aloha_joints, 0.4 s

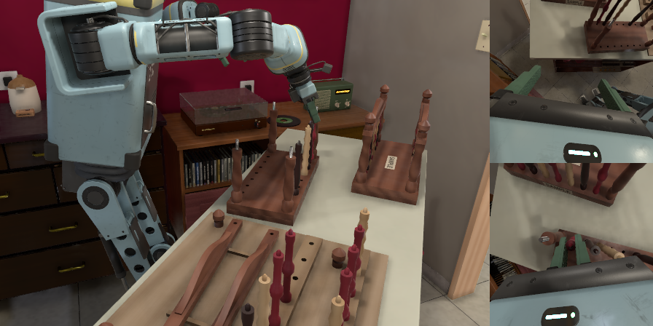R joints 106 7 -111 77 -104 64 -107, 568 2 189, 42 2 -91, 6 -100 1, 15. L joints 127 104 -110 136 96 -60 -7, 339 351 296, 49 -42 -76, -64 -77 0, 110. Torso joints 512. Base. Camera 265 -1178 585, 7 90 -42, 100 -7 2
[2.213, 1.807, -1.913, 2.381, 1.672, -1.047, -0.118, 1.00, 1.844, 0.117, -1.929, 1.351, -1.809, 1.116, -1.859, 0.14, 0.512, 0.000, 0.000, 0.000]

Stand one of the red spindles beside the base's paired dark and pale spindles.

[2.213, 1.804, -1.914, 2.379, 1.672, -1.046, -0.117, 1.00, 1.809, 0.107, -1.947, 1.331, -1.838, 1.088, -1.849, 0.00, 0.512, 0.000, 0.000, 0.000]
